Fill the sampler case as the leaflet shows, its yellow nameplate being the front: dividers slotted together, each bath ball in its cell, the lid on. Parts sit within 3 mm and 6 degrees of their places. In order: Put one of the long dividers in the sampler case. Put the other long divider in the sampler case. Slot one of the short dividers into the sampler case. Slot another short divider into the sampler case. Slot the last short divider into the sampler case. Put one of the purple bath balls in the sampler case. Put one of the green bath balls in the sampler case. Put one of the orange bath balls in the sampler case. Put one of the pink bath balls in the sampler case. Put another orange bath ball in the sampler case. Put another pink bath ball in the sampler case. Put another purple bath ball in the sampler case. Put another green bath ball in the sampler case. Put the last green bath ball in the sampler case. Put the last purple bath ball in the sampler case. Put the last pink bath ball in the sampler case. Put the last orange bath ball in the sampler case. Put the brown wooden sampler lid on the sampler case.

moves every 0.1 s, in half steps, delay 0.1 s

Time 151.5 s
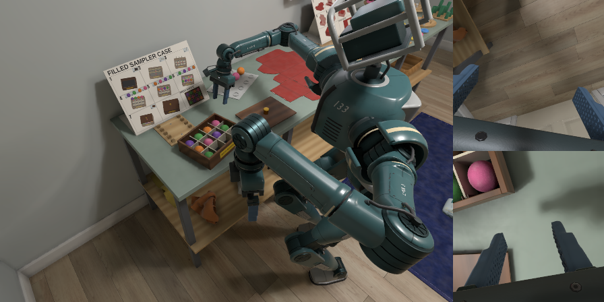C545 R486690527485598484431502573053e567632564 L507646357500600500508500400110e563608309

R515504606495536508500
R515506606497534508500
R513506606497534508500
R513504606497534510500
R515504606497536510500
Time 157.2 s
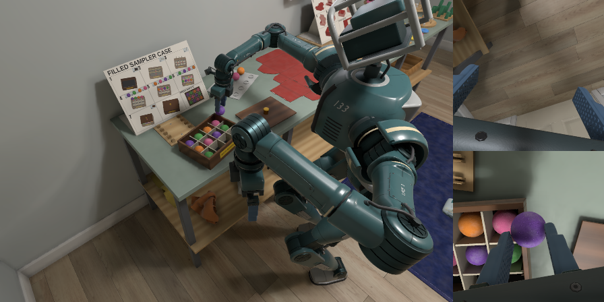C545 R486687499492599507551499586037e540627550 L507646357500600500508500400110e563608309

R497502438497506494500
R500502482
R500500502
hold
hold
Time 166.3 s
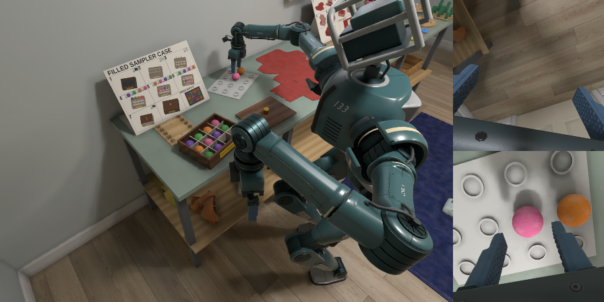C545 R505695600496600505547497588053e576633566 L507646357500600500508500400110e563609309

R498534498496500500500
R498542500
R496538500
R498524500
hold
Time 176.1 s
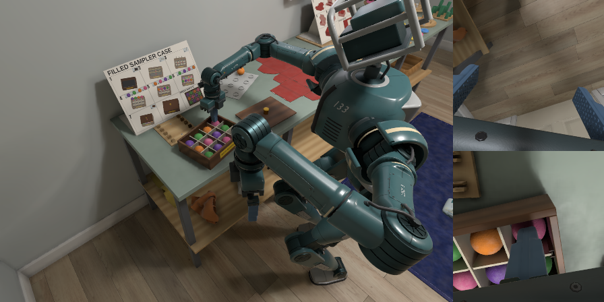C545 R480699497503600501562497578000e536636546 L507646357500600500508500400110e563609309

R505500494
R502498498
hold
hold
hold
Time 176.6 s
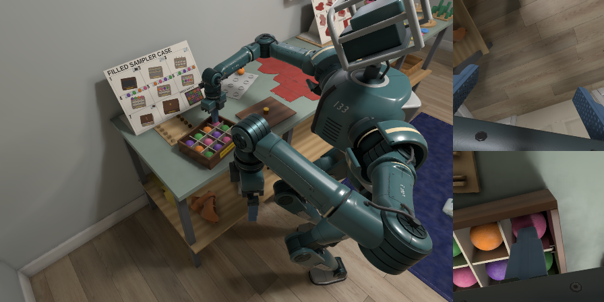C545 R481699497503600502562497578000e535636546 L507646357500600500508500400110e563609309

R500480500
R500460502500500500540
R503446508502498500540
R508446521502498502540
R516466552502496504540
R523492580504492504532
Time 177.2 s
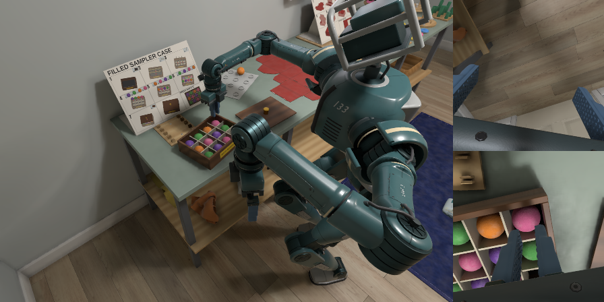C545 R482687502501600503561497579030e540632550 L507646356500600500508500400110e563609309

R526504597506492505500e568498546
R527506603506492505500e573494542
R529506603503492506500
R529506603503490506500
R529506603506490505500
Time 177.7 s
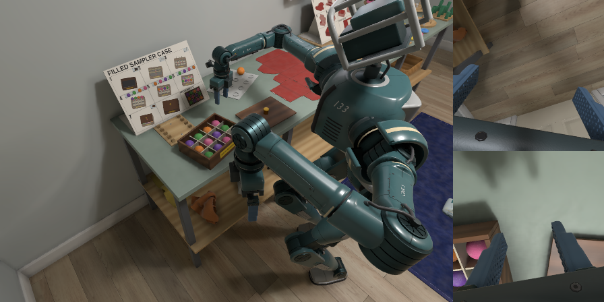C545 R489688527496600505555498584053e560632561 L507646357500600500508500400110e563609309

R529506605506492505500
R527506603505492507500
R529506603505492507500
R529506603503492506500
R529506603503492506500
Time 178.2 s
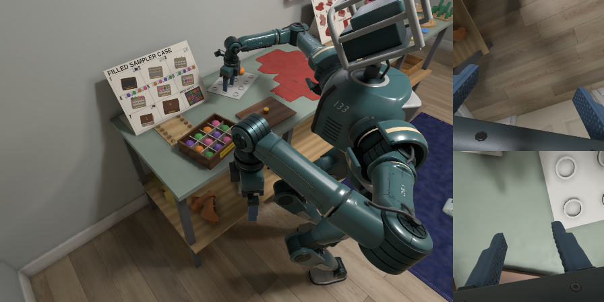C545 R498690557489599508547498588053e578633566 L507646357500600500508500400110e563609309

R529506603506492505500
R529506603506492505500
R527504603503492506500
R529504603503492506500e530504503
R529506603503490506500e524506502
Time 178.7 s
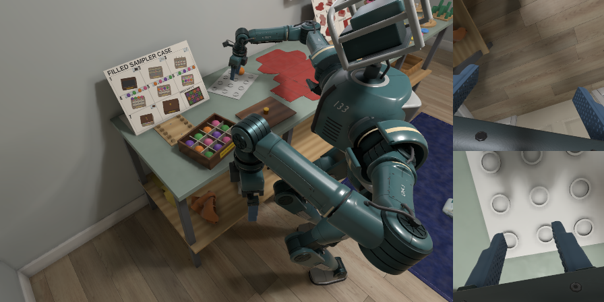C545 R505692585483598510540498592053e589633567 L507646357500600500508500400110e563609309

R529506603503490506500e516504501
R529506601503492506500e506500501
R528506595503492506500e498500500
R522504574504494504500e494500499
R514504551504496502500e492500499
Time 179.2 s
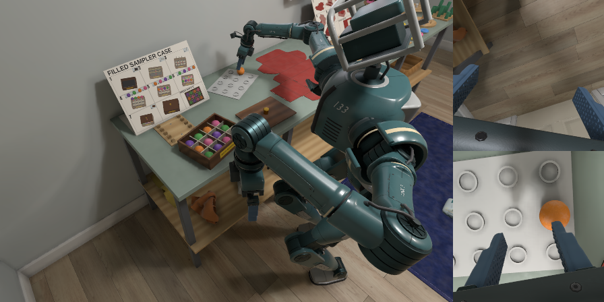C545 R512693609477597509533499594053e590633567 L507646357500600500508500400110e563609309

R508502525e496500500
R501500508e500500500
Re500500500
hold
hold
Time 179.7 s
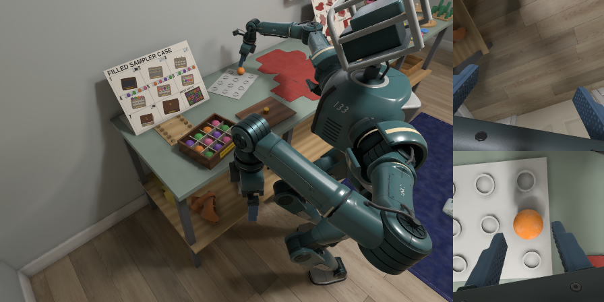C545 R513693614477597510532498595053e589633567 L507646357500600500508500400110e563609309

hold
R494520501498500500500
R488540501496500500500
R488548503496500500500
R490544503
R494526503
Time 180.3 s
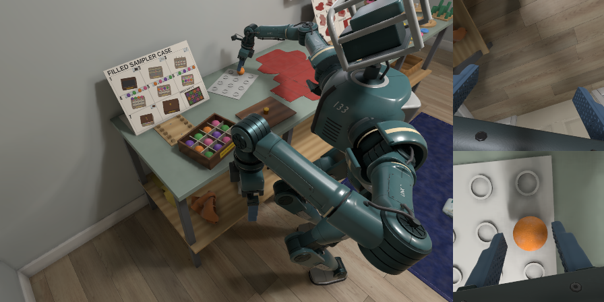C545 R511703614477597508532500595053e584634566 L507646357500600500508500400110e563609309

hold
R500500500
R500500500500500500486
R500500500
hold
hold
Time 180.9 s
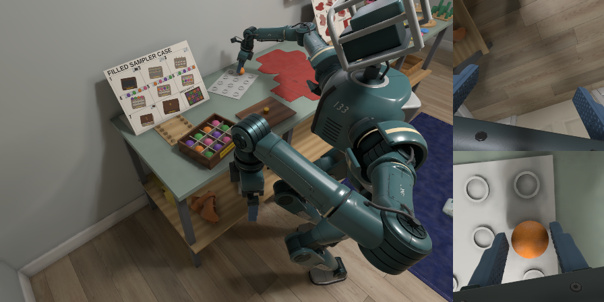C545 R510704614477597508532500595043e583634566 L507646357500600500508500400110e563609309

hold
hold
R500480500500500500495
R500458498
R501434488500498500500
R498424474498496498500
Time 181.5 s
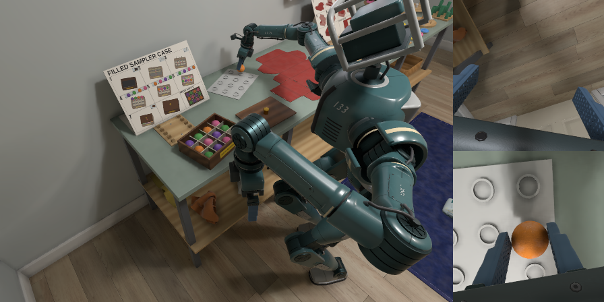C545 R510693613477597508531500595043e585633567 L507646357500600500508500400110e563609309

R497440448498494496500
R493466419498492496500e526504500 Le498500500
R491486401497490494500e524506500
R489496393497490494500e516504497
R491502391497490494500
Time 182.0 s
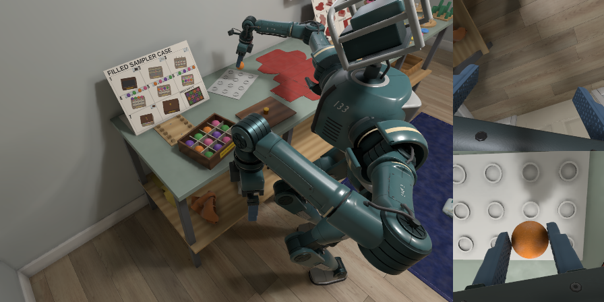C545 R509686592481598505524499597043e592634566 L507646357500600500508500400110e563609309

R489502391497490494500
R492504389497490494500
R490504389497490494500
R489502391497490494500
R490504389497490494500
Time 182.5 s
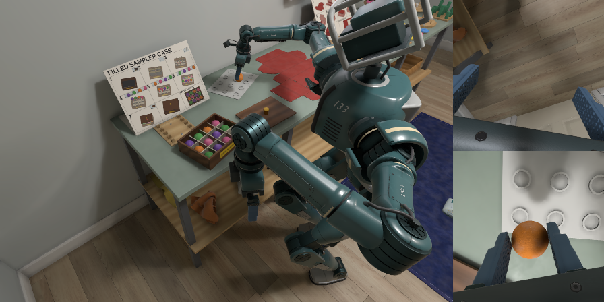C545 R506687563486599502515500599043e590633567 L507646357500600500508500400110e563609309

R492502389497490494500
R491502391499490492500
R491502391499490492500
R489502391497490494500
R491502391497490494500
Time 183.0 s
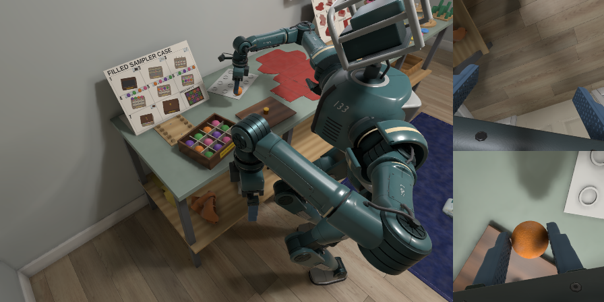C545 R504687530492600500505501600043e577633566 L507646357500600500508500400110e563609309

R491502391499490494500
R491500391499490494500e422494479 Le500500500
R491500391499490494500e418490473
R491500393499490494500
R491502393499490494500
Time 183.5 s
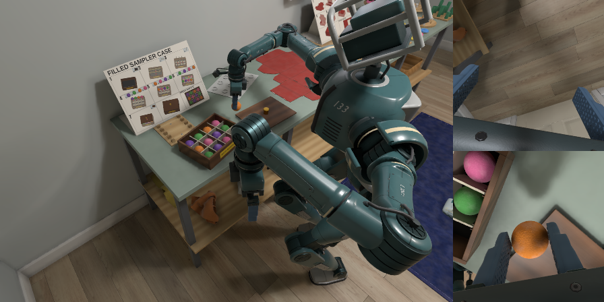C545 R502688504498600500497500600043e555632559 L507646357500600500508500400110e563609309

R491500393499490494500
R493500397499490494500
R495500419498492496500
R497500446498494498500
R498500474
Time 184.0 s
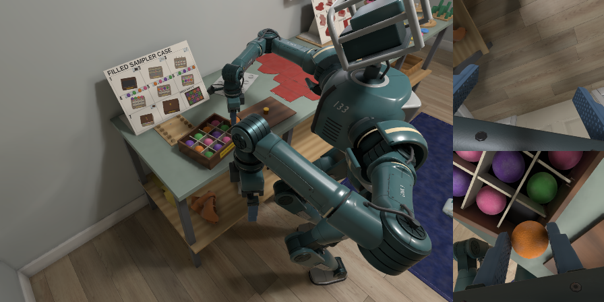C545 R500688480502600499489501599043e536632547 L507646357500600500508500400110e563609309

hold
hold
hold
R498516504502500498500e498496498
R495532506
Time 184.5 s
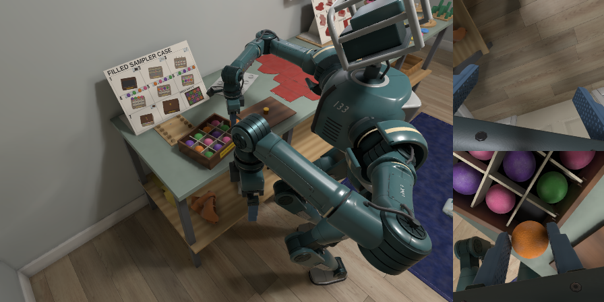C545 R500689480503600499489501599043e535631546 L507646357500600500508500400110e563609309

R498540504
R500542502
R500532500
R500520500500500500510
R500510500
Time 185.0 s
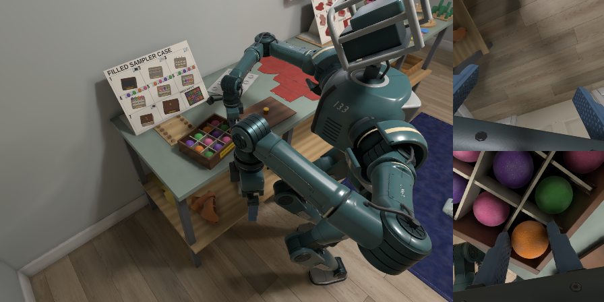C545 R500698480503600500489501599043e535635546 L507646357500600500508500400110e563609309

hold
hold
hold
R500500502500502500493
hold
R500500502500500500500
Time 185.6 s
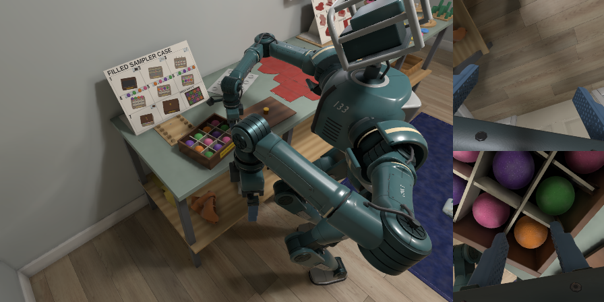C545 R500699480503600500490501599045e535635546 L507646357500600500508500400110e563609309

hold
hold
R500474500
R502448500
R509444509500506498500
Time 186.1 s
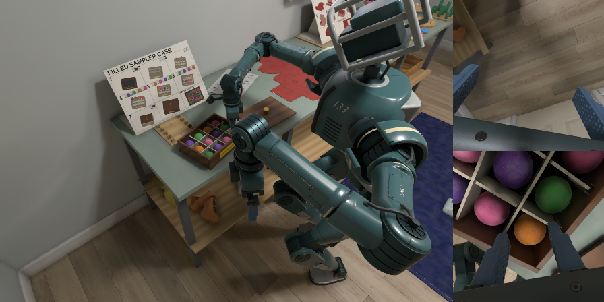C545 R500693480503600500489501599045e536633546 L507646357500600500508500400110e563609309

R520456520500512496500
R537478539501520492500
R551500557501526490500
R561512566501530488500
R562514568499532488500
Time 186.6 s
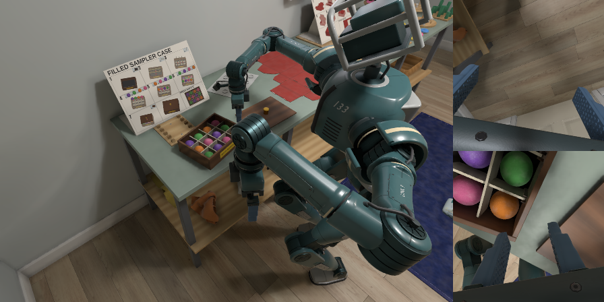C545 R511688492510600499509500600045e548632555 L507646357500600500508500400110e563609309

R562514568499532488500
R562514568499532488500
R560514568497530488500
R560514568497530488500
R561514566497532490500
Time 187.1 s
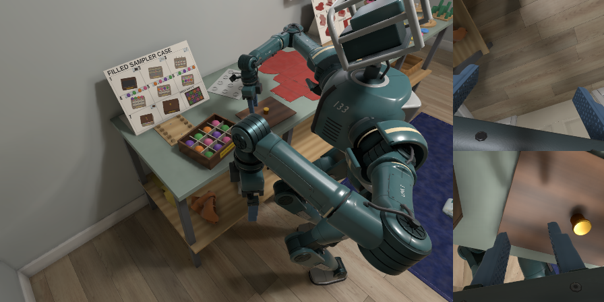C545 R527692510519598493538499592045e573633565 L507646357500600500508500400110e563609309

R559512563497530490500
R546510550497524492500
R531508533499516494500
R517504518
hold
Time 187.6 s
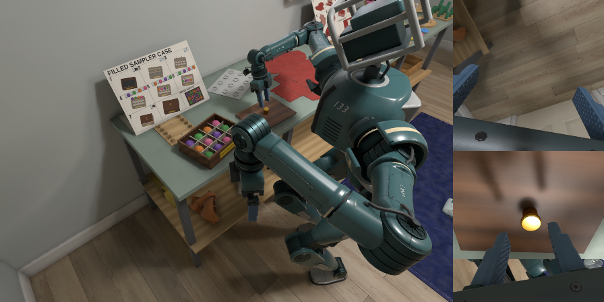C545 R538694522523596486555499583045e591633567 L507646357500600500508500400110e563609309

hold
R498500500500500500500
R500502500
R500510498
R502522496
R507540493
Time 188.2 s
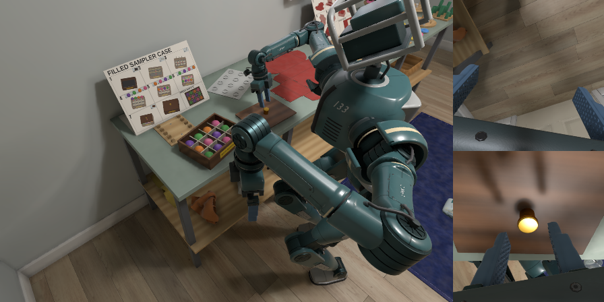C545 R538696521523596486555498583045e590632567 L507646357500600500508500400110e563609309

R509550493502500500500
R507542495
R506528497
R504514498
hold
